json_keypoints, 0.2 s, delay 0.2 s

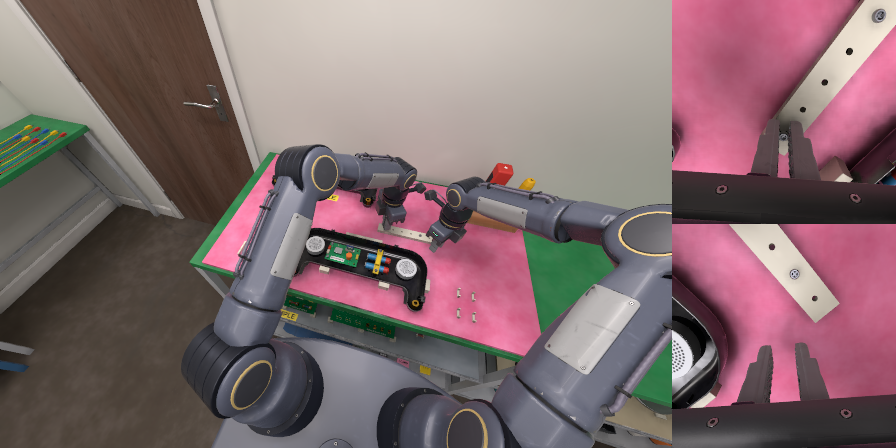R 530 -153 64, -1 0 -100, 80 -60 0, 20. L 585 6 38, 0 0 -100, -86 -50 0, 8. Base. Camera 46 21 716, 58 17 -80, 29 -96 0
{"right": {"points": [530.7, -152.6, 183.6, 514.1, -140.5, 63.7, 546.1, -164.5, 63.5]}, "left": {"points": [585.4, 6.3, 158.3, 572.8, -0.7, 38.4, 597.0, 13.4, 38.3]}, "base": [0.0, 0.0, 0.000]}

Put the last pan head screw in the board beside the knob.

{"right": {"points": [554.0, -135.4, 179.0, 535.3, -127.7, 59.1, 572.7, -142.0, 59.0]}, "left": {"points": [564.9, 17.4, 191.3, 553.0, 10.4, 71.3, 576.1, 24.3, 71.3]}}
